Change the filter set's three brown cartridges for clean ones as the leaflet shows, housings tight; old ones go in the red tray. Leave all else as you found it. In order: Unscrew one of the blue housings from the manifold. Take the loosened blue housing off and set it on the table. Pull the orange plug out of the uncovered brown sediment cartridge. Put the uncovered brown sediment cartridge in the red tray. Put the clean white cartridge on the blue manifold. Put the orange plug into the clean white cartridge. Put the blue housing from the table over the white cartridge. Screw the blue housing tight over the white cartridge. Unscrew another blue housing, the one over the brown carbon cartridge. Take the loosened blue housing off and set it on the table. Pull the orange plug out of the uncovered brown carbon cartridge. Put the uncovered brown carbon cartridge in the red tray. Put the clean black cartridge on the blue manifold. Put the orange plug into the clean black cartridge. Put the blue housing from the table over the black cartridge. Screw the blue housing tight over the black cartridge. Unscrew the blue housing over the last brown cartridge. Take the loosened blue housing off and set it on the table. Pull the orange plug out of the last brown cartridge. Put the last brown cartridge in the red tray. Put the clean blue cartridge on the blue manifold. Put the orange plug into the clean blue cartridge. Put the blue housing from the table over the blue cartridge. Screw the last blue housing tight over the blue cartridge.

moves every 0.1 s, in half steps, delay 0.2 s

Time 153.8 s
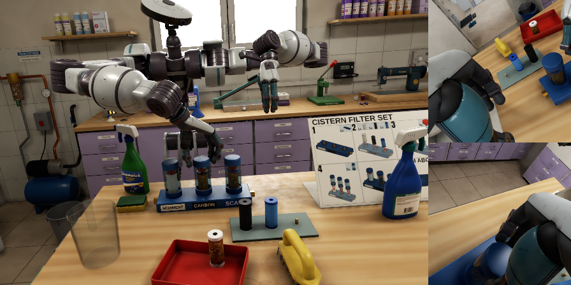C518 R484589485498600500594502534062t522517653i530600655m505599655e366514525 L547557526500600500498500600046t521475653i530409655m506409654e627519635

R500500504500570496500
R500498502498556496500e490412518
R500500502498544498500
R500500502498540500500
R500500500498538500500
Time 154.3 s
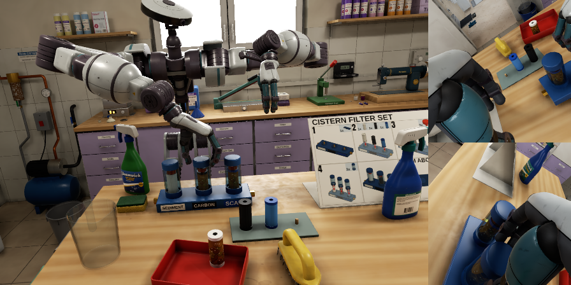C518 R484589485500600500598500480062t522517653i530600655m505599655e360497529 L547557526500600500498500600046t521475653i530409655m506409654e627519635

R500498500498538500500
R498500500500538500500e550422515
R498498502500538502500e526456510
R498502502500538502500e500502498 Le500504500
R500500500498538500500e480532492
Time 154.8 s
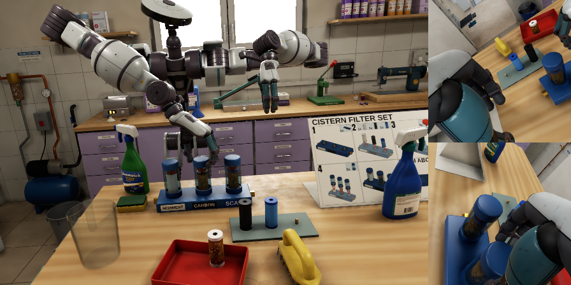C518 R484589486500600501583500445062t522517653i530600655m505599655e371474533 L547557526500600500498500600046t521475653i530409655m506409654e627519635

R500498498498540500500m501500500e474548488
R500500498500540500500e476556486
R502502500500550500500e486566482
R502502502498568502500
R502502502498586502500
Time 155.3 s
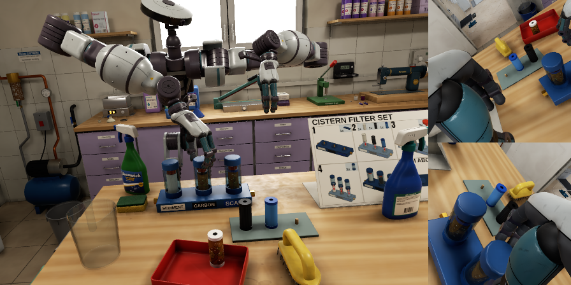C518 R484589485500600501561500421063t522517653i530600655m506599655e367482531 L547557526500600500498500600046t521475653i530409655m506409654e627519635

R504498500498598502500e584502479
R504502502500606502500e606500478
R504500502500610504500e616506480
R502500500500612506500e616512484
R502502500500612506500
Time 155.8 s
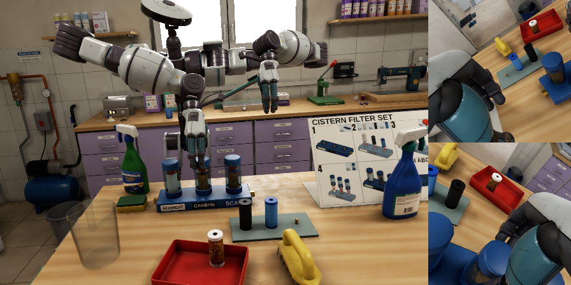C518 R484589485502600500480501402063t522517653i530600655m506599655e379489526 L547557526500600500498500600046t521475653i530409655m506409654e627519635

R502502502502612504500e606522492
R502502502502612504500e596522496
R504498500502610504500
R504502502502598504500e566530499
R502502500502580504500e554510503
